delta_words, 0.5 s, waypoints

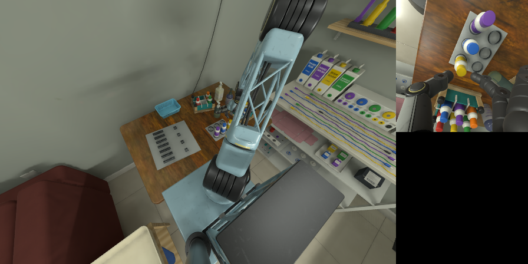R 264 791 676, -3 100 2, -81 -4 58, 37, tips 0 -31 176, 30 122 159, 0 29 178, -30 123 159. Camera 948, 0 82 57, 100 0 0

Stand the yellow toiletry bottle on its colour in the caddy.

R right 1 down 34 away 1 open 1t500500500i500503497m500500500r500502498
